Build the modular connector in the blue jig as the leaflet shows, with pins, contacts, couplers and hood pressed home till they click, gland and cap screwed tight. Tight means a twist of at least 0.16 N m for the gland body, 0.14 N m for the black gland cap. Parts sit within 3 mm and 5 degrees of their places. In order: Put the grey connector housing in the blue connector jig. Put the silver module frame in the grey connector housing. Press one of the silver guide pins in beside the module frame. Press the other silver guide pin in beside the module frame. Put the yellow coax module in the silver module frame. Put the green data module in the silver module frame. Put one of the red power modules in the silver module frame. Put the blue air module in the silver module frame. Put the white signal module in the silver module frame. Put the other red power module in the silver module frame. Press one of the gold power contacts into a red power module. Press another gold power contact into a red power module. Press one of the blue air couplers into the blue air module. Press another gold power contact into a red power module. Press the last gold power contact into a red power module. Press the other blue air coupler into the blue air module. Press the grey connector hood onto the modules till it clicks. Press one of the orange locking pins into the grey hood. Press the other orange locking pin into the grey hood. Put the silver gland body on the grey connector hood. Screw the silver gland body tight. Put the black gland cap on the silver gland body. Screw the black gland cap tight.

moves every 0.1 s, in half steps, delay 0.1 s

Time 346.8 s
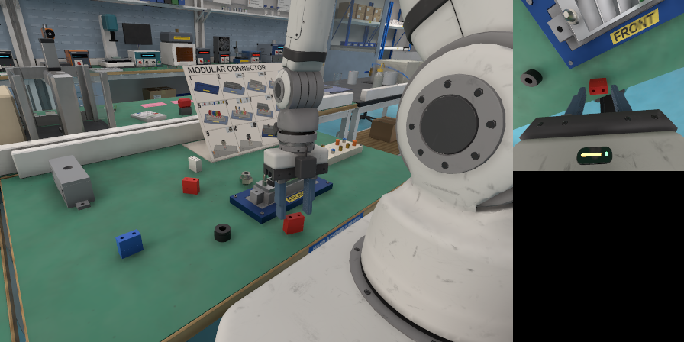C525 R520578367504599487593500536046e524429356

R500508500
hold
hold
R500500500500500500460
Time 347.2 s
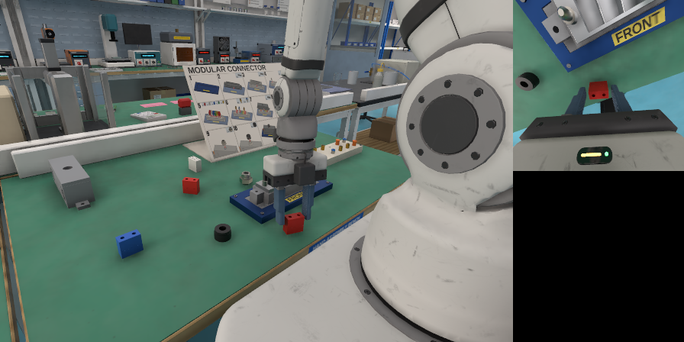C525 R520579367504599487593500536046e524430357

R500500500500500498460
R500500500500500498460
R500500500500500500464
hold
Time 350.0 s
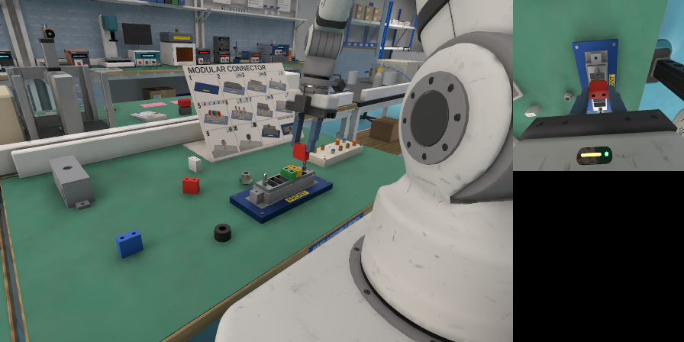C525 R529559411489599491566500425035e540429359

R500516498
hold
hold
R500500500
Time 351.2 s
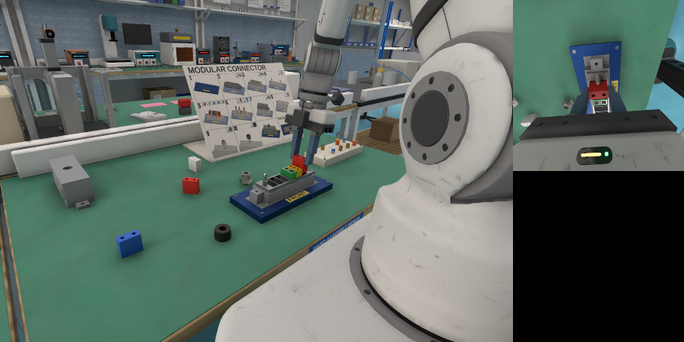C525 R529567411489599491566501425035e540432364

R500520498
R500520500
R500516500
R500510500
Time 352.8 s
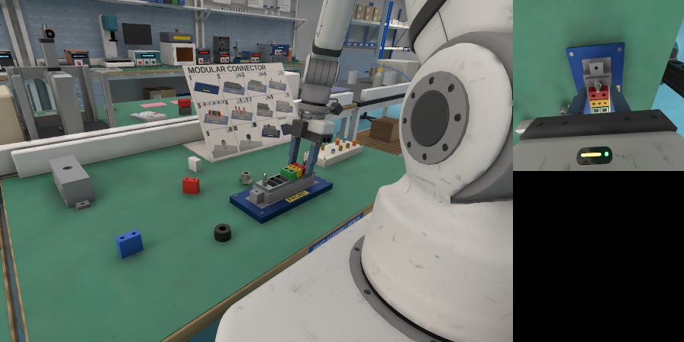C525 R529571411489599491566501425044e540435367

R500474500
R502464500
R490456492500494500500
R473450477502484502500
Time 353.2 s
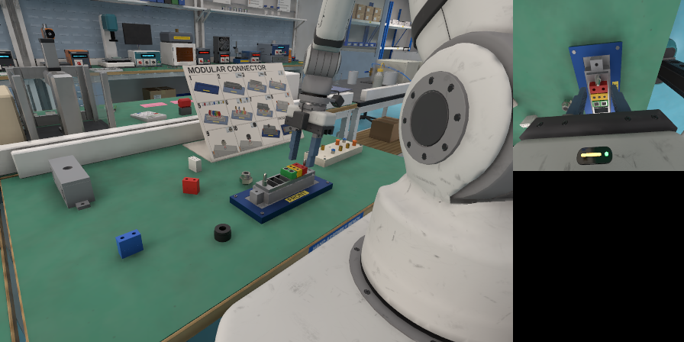C525 R528564411489599491567501426044e540431362

R448454458504472501503
R431470443506462501500
R421486435506454501500
R416496434506452501500
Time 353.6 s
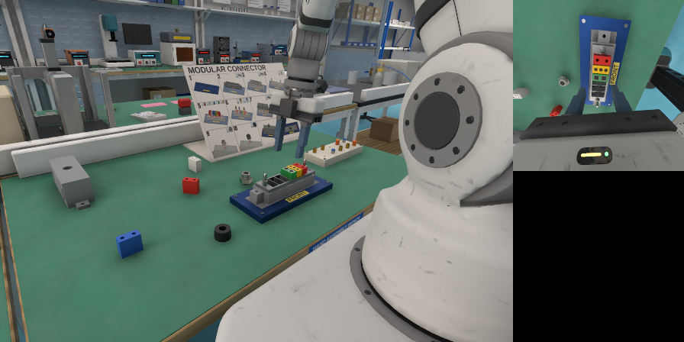C525 R515558400491599493584504445047e533424351

R416498432506454501500
R416500432506454501500
R416500432506452501500
R416500432504452499500
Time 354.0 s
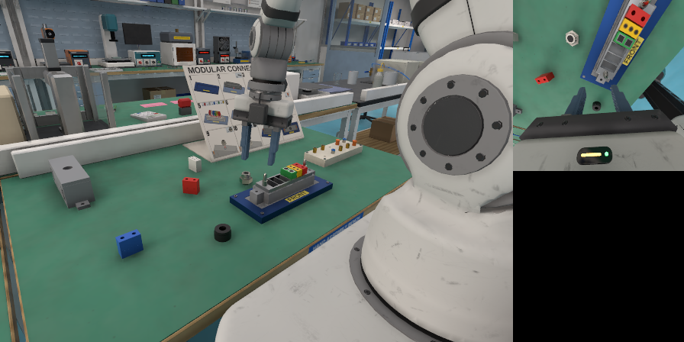C525 R495558385494600496598505481047e524422343

R416500432504454499500
R415500434504454499500
R415500434504452499500
R414500432504452499500
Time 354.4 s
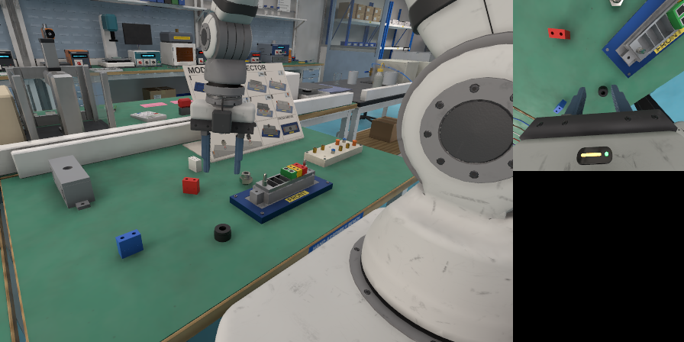C525 R480558373496600497599504511047e515422336

R416500432504452499500
R416500434504454499500
R417502436502454500500
R419504437502456500500
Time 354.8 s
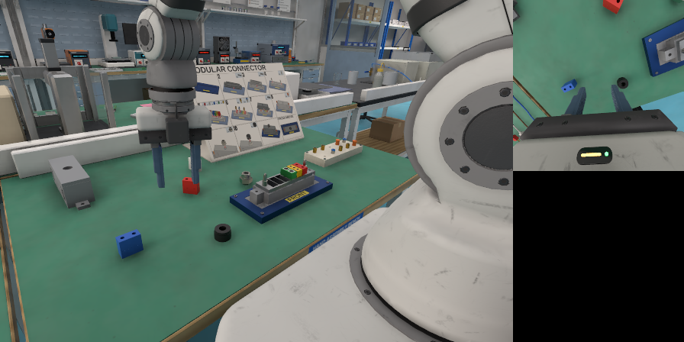C525 R462558359499600499590502543047e506423329

R424512442502460500500
R436524448502464498500
R453540463500474498500
R476556483500486500500
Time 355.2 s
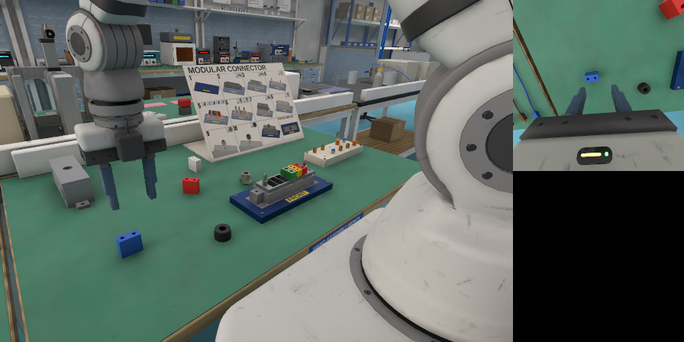C525 R449563348500600501576499565047e495427325

R495558495
R500546500
R500528500
hold
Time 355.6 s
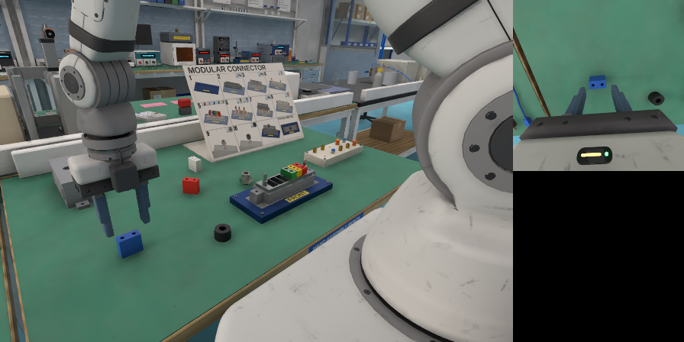C525 R448572348500600501575500566047e488433328

hold
hold
hold
R500506500
R498512500
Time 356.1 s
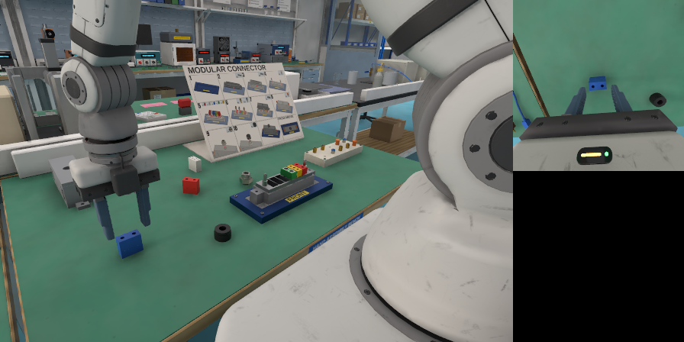C525 R448573348500600501575500566047e488433328

R498522500
R498528498
R500526498
R500516500
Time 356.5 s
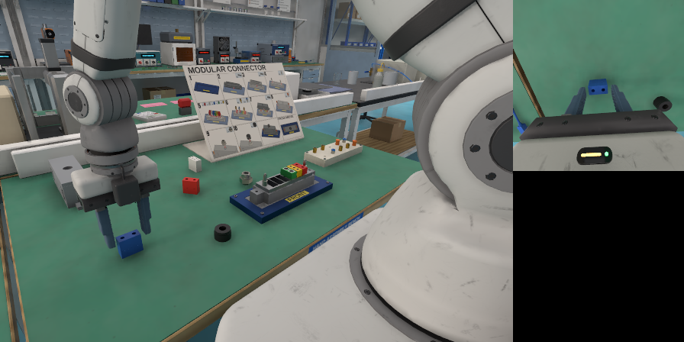C525 R447578348500600500575500566047e484436330

R500508500498500500500
hold
R500500500
R500498500500500500460
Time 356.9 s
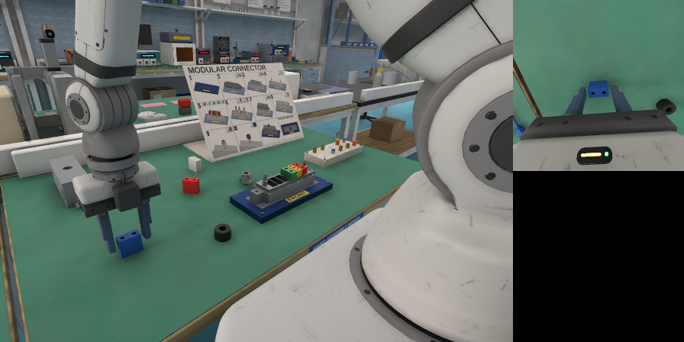C525 R447579348500600500575500566047e484437331

R500498500500500500460
R500500500500500500460
R500500500500500500460
R500500500500500500464
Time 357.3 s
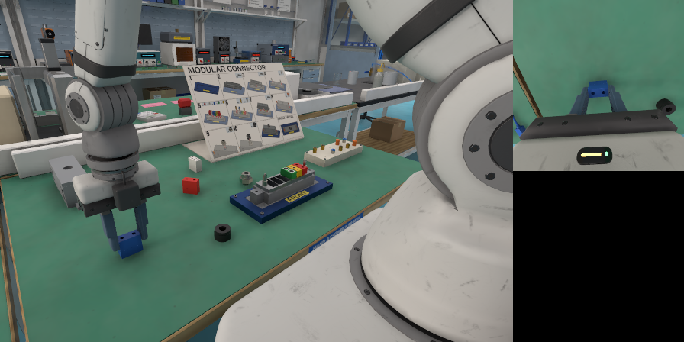C525 R447579348500600500575500566035e484437331

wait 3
R500490500
R500476500
R502454500
R500434500
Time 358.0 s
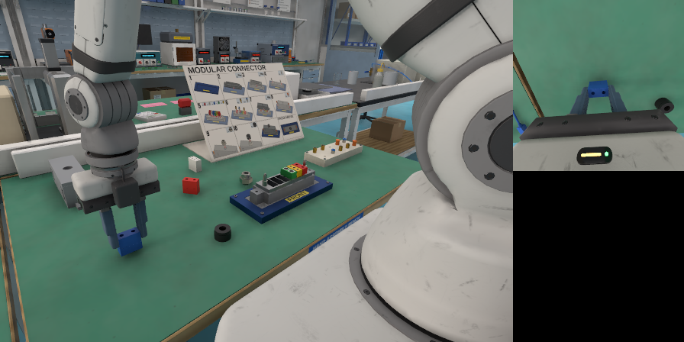C525 R447576348500600500575500566035e487434329

R500414500
R505404503500502500500
R527418521500516500500
R551442540500534500500
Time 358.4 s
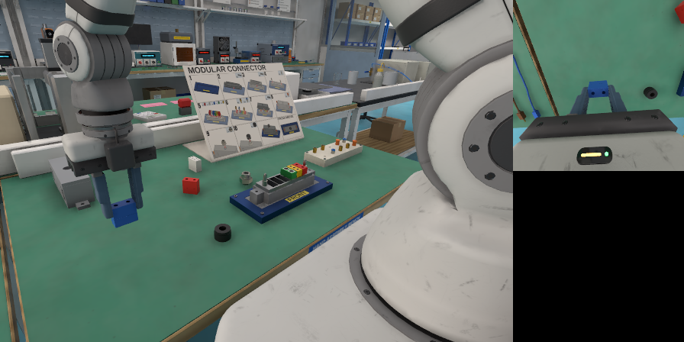C525 R449557349499600500578501563035e500424324

R571468556500546498500
R578484561500552498500
R583494562502554500500
R583498564502554500500
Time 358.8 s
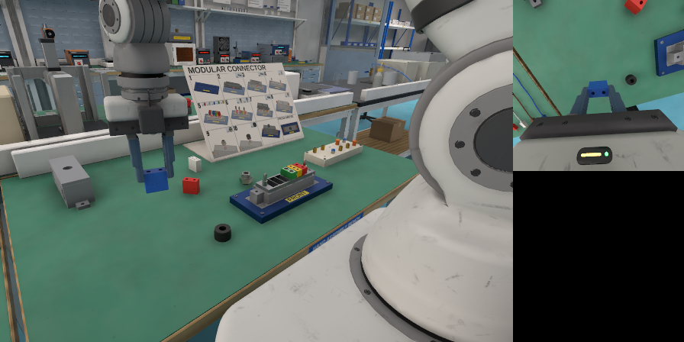C525 R463552360499600499593501536035e511420327

R583500564500554500500
R583502564500554500500
R583502564502554498500
R583500564502554498500
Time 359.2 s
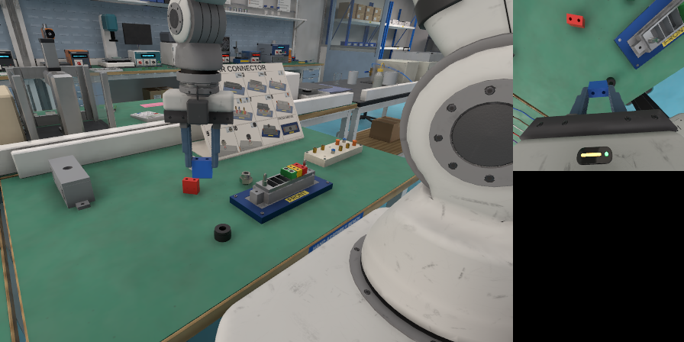C525 R480552373499600500600501498035e519419332

R583500564500554500500
R583500564500554500500
R581502565500552498500
R579502563502552498500
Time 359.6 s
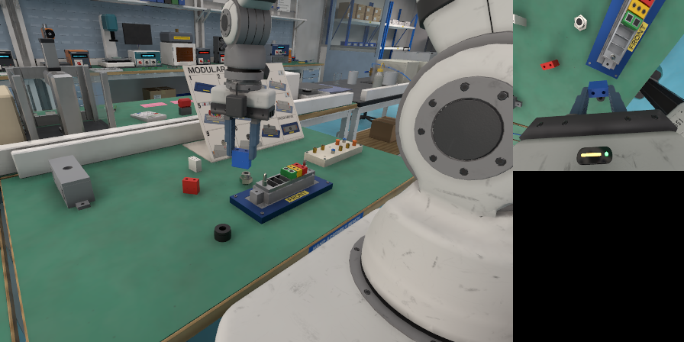C525 R498552386498600500592501460035e526419338

R576508561502550500500
R571514556502546500500
R557528545500536500500
R540540532500526498500
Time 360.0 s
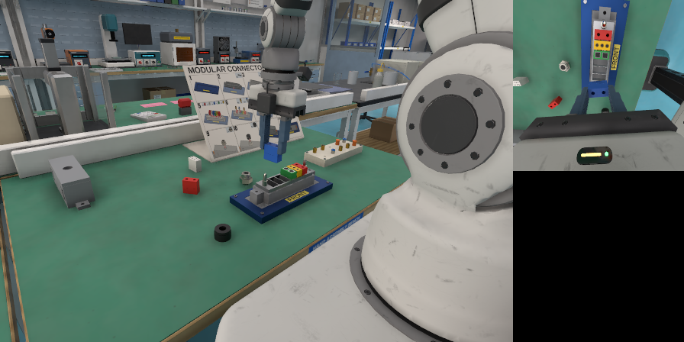C525 R514555399498600500571501430035e531422346

R522540516500514498500
R508532507
R500518500
hold
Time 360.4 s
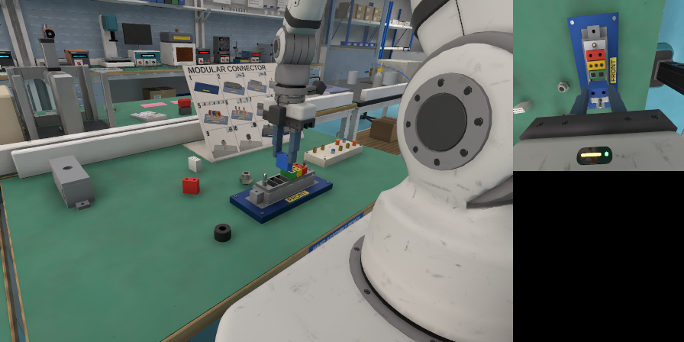C525 R517562401499600500567500425035e531425352

hold
hold
R500504498502500500500
R498510498
R498516498502500500500
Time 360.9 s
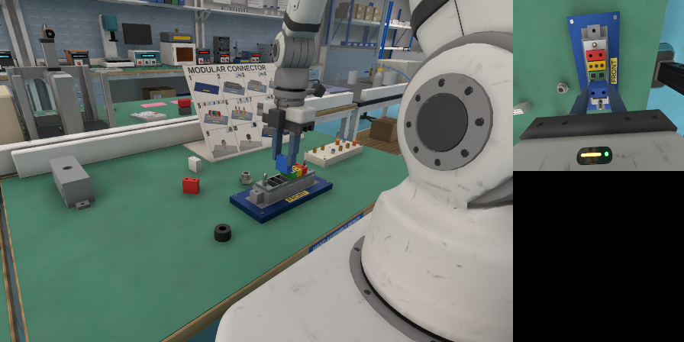C525 R517563400499600501567501426035e531426352

R498520500
R500522500
R500522500
R502522500
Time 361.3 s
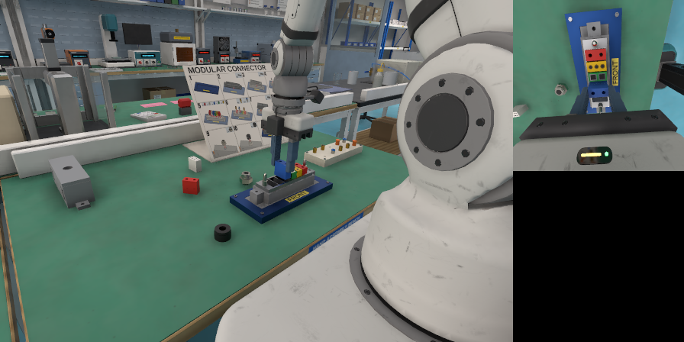C525 R517567401500600501567501426035e530428356

R500520500
R500518500
R500514500
hold
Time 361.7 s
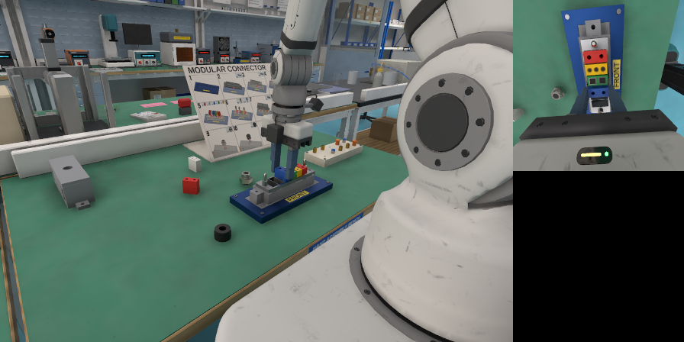C525 R517571401500600501567501425035e529430359

hold
R500500498
hold
R500500500500500500510
R500500500500500500509
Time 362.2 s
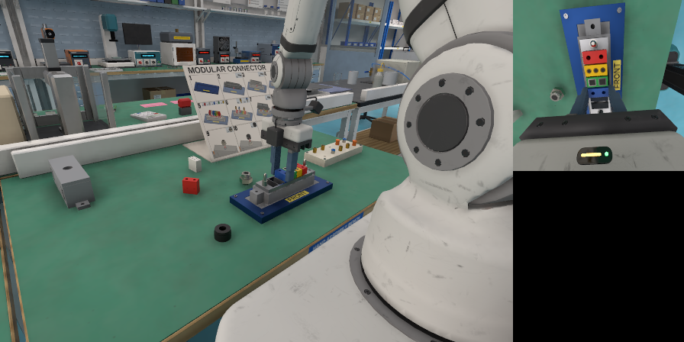C525 R517572401500600502567501425035e529430359

hold
hold
R500498500
R500490500
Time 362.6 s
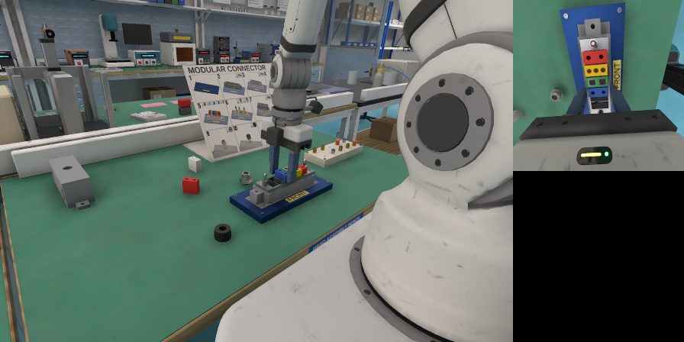C525 R517572401500600502567501425044e529430359

R500480500
R500472498
R496466501
R484458510
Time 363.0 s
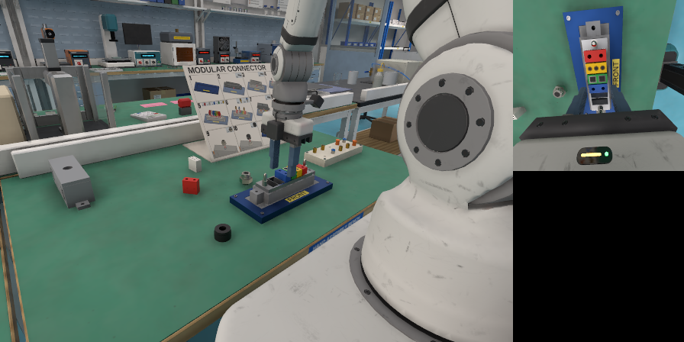C525 R516566401500600502567502425044e530427355

R466452522500498500503
R440462535500496500500
R420478546
R410492550498496500500
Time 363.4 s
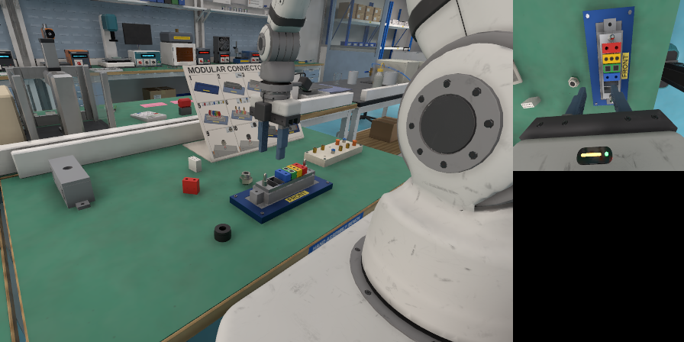C525 R505559407500600502568501427047e526427353

R411496552498496500500
R410498550500496500500
R411500552500496500500
R409502552500496500500
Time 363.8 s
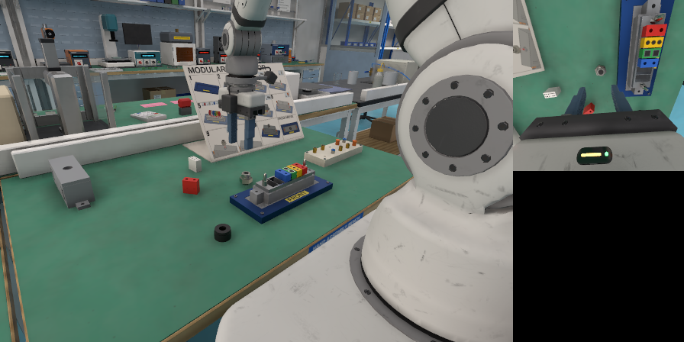C525 R487558418500600501570500429047e516434359

R411502552500496502500
R414504549500496502500
R418506546500496502500
R421514543
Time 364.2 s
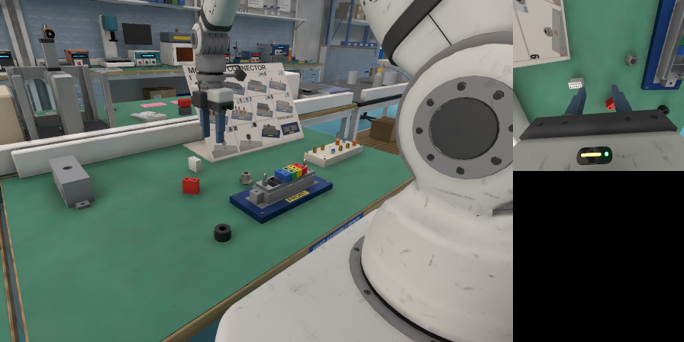C525 R469559428500600500572500431047e507443365

R431522539500498500500
R454538526
R478552513502498502500
R495548503
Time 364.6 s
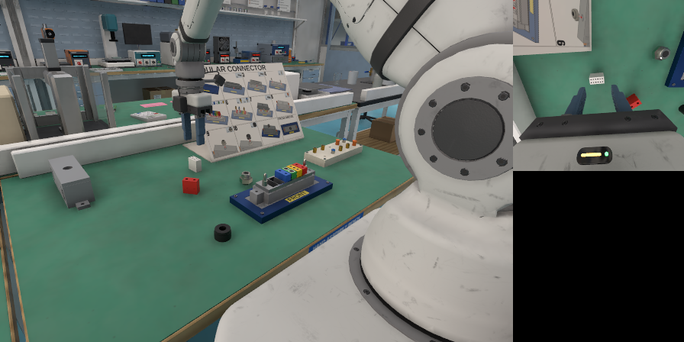C525 R459566434500600500573500431047e500454371

R500534500
R500516500500500500500
hold
hold
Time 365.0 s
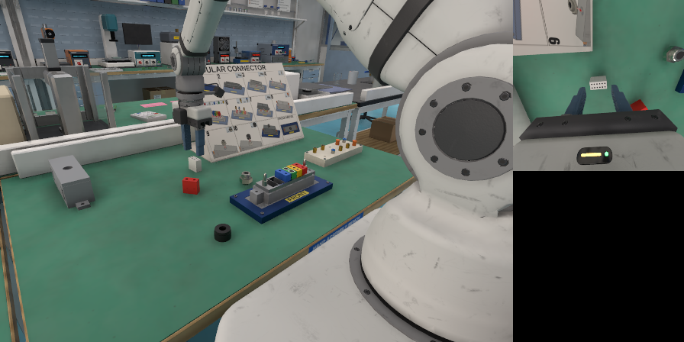C525 R458571434500600501573501432047e499456372

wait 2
R500506500
R500514498
R500528498
R498534498
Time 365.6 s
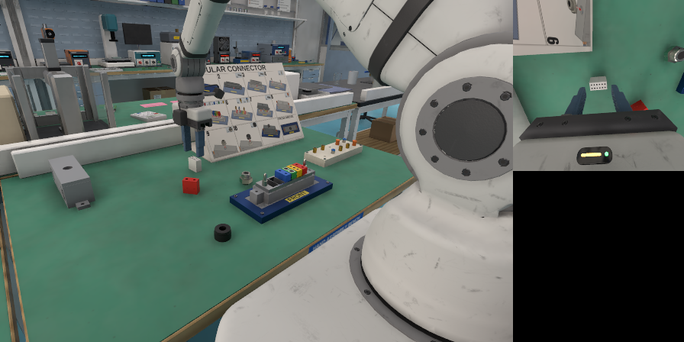C525 R458573434500600500573500432047e498458373

R498532500
R500522500
hold
R502502500
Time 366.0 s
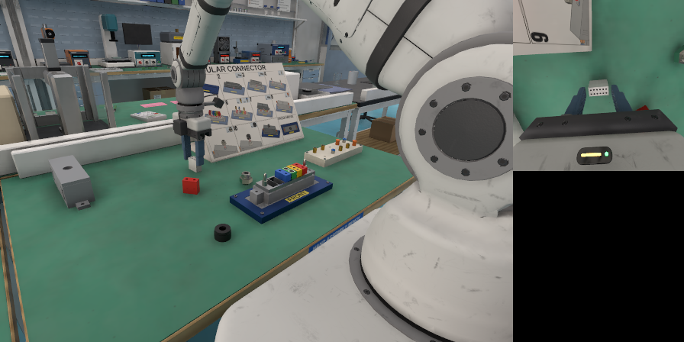C525 R458579434500600500573500432047e497461374

R500500500500500500460
R500500500500500500460
R500500500500500500460
R500500500500500500460
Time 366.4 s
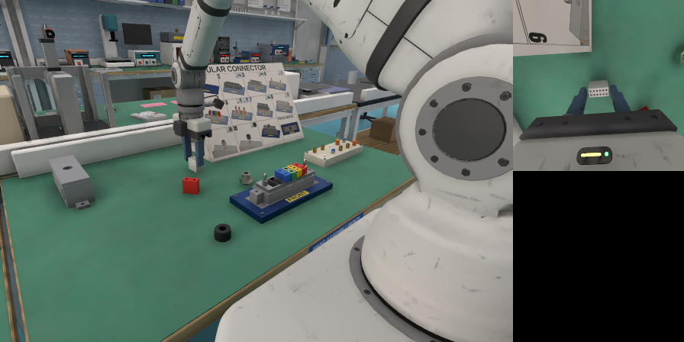C525 R458579434500600500573500432035e497461374

R500500500500500500464
hold
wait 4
R500490500
R500476500
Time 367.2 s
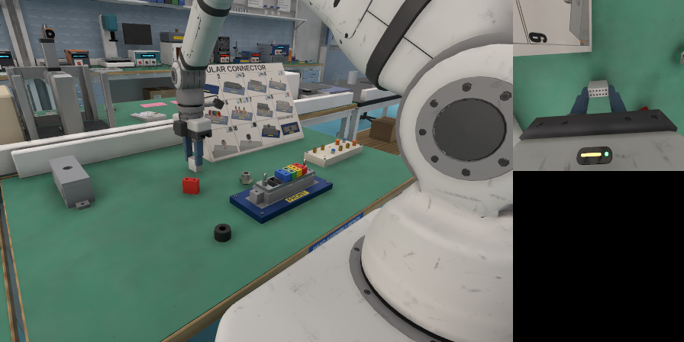C525 R458578434500600500573500432034e497460374

R500452500
R500432498
R500412500
R505404497
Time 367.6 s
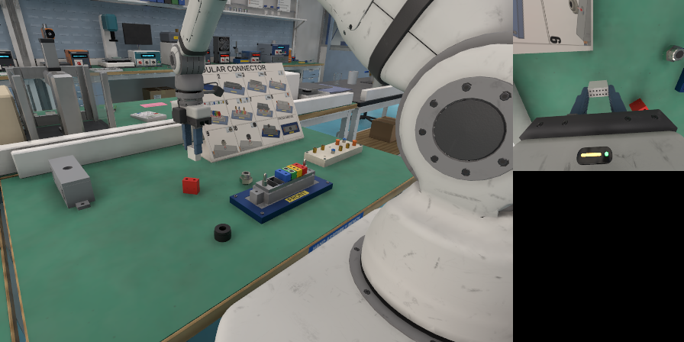C525 R458566434500600501573501432034e500453370

R531418481500502500500
R557442461
R579468448500504500500
R586484445
